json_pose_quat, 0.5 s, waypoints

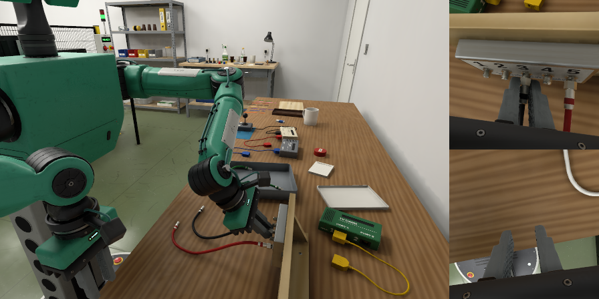R 406 -299 126, 9 0 -100, -5 -100 0, 26. L 655 -42 82, 58 26 -77, 0 -95 -32, 11. Base. Camera 694 -524 511, -26 87 -41, 96 29 0
{"right": {"position": [0.406, -0.299, 0.126], "rotation": [0.001, -0.999, 0.023, -0.046], "gripper": 0.026}, "left": {"position": [0.655, -0.042, 0.082], "rotation": [0.153, -0.939, 0.051, -0.302], "gripper": 0.011}, "base": [0.000, 0.000, 0.000]}

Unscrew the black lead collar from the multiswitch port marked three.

{"right": {"rotation": [0.000, -0.999, 0.024, -0.046]}, "left": {"position": [0.656, -0.041, 0.081], "rotation": [-0.278, -0.912, -0.084, -0.289], "gripper": 0.007}}
